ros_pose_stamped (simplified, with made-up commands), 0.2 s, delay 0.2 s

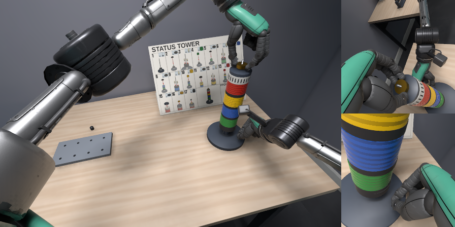R 592 -5 791, 4 39 -92, 100 -7 1, 0, tips 13 42 123, 17 49 125, 6 45 63, -10 43 56, -22 42 51. L 598 44 1060, 1 0 -100, 13 99 0, 21, tips 15 -28 124, 24 -65 125, 6 -64 125, -10 -43 56, -22 -42 51. Base. Head 25 33. Camera 155 37 1256, 66 35 -67, 41 -91 -7
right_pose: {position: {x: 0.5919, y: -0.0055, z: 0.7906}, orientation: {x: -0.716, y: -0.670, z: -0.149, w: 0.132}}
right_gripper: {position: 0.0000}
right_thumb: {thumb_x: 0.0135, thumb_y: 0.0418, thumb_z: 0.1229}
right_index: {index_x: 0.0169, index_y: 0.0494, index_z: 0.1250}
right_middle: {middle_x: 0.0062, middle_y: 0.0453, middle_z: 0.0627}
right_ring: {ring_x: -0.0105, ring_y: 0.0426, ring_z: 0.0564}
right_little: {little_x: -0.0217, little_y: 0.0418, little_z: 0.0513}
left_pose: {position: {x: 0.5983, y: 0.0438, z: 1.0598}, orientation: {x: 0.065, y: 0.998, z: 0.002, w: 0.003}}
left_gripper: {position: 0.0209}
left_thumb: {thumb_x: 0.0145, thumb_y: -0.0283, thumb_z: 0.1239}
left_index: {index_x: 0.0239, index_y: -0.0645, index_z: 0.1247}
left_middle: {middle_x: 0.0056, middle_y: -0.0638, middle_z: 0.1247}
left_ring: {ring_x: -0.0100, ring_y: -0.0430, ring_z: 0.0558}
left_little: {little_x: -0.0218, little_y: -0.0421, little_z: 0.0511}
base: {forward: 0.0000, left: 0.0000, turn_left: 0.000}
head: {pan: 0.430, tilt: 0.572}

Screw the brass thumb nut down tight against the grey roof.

right_pose: {position: {x: 0.5924, y: -0.0082, z: 0.7754}, orientation: {x: -0.718, y: -0.668, z: -0.143, w: 0.131}}
right_thumb: {thumb_x: 0.0175, thumb_y: 0.0629, thumb_z: 0.1138}
right_index: {index_x: 0.0222, index_y: 0.0280, index_z: 0.1139}
right_middle: {middle_x: 0.0062, middle_y: 0.0449, middle_z: 0.0630}
right_ring: {ring_x: -0.0102, ring_y: 0.0428, ring_z: 0.0564}
right_little: {little_x: -0.0212, little_y: 0.0418, little_z: 0.0513}
left_pose: {position: {x: 0.6030, y: 0.0441, z: 1.0574}, orientation: {x: -0.233, y: 0.972, z: 0.002, w: 0.005}}
left_gripper: {position: 0.0283}
left_thumb: {thumb_x: 0.0157, thumb_y: -0.0239, thumb_z: 0.1243}
left_index: {index_x: 0.0242, index_y: -0.0693, index_z: 0.1248}
left_middle: {middle_x: 0.0056, middle_y: -0.0685, middle_z: 0.1247}
left_ring: {ring_x: -0.0101, ring_y: -0.0433, ring_z: 0.0556}
left_little: {little_x: -0.0213, little_y: -0.0413, little_z: 0.0513}
